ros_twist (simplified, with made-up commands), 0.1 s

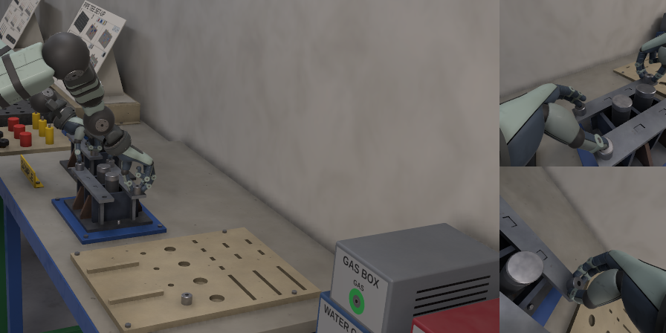R 561 -176 965, 1 0 -100, 99 -16 1, 15, tips 12 24 104, 20 52 105, 5 52 105, -8 36 47. L 550 29 980, -9 -64 -76, -98 21 -6, 67, tips 13 1 105, 20 -79 105, 6 -79 106, -8 -34 55. Base. Camera -308 -1729 1645, 58 75 -33, 80 -59 7

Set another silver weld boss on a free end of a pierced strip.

right_twist: {linear: {x: 0.000, y: 0.000, z: 0.000}, angular: {x: 0.00, y: 0.00, z: 0.00}}
right_gripper: {position: 0.000}
right_thumb: {thumb_x: -0.004, thumb_y: -0.051, thumb_z: 0.015}
right_index: {index_x: 0.007, index_y: 0.031, index_z: 0.008}
right_middle: {middle_x: 0.001, middle_y: 0.029, middle_z: 0.012}
right_ring: {ring_x: 0.000, ring_y: 0.000, ring_z: 0.000}
left_twist: {linear: {x: 0.000, y: 0.000, z: 0.000}, angular: {x: 0.00, y: 0.00, z: 0.00}}
left_gripper: {position: 0.067}
left_thumb: {thumb_x: 0.000, thumb_y: 0.000, thumb_z: 0.000}
left_index: {index_x: 0.000, index_y: 0.000, index_z: 0.000}
left_middle: {middle_x: 0.000, middle_y: 0.000, middle_z: 0.000}
left_ring: {ring_x: 0.000, ring_y: 0.000, ring_z: 0.000}
cmd_vel: {linear: {x: 0.000, y: 0.000}, angular: {z: 0.00}}
